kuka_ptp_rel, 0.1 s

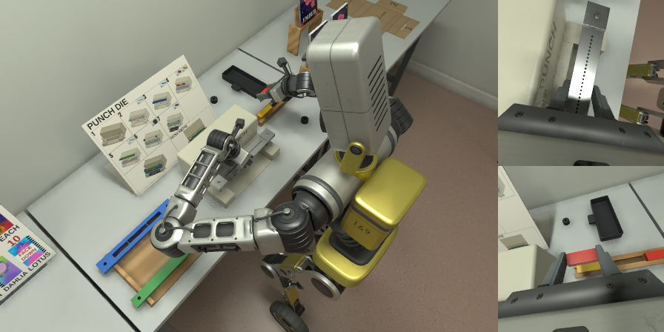R joints 33 42 -32 130 -155 90 45, 490 -200 966, 76 4 -65, 5 -100 0, 53. L joints 69 43 -73 120 -96 73 -14, 369 48 916, 2 -46 -89, -100 -5 0, 40. Torso joints 383. Base. Camera -95 520 1863, 38 -41 -83, -74 -68 0

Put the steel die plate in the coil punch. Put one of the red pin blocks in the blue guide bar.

R: GRIP(43.3)
L: GRIP(0.3)
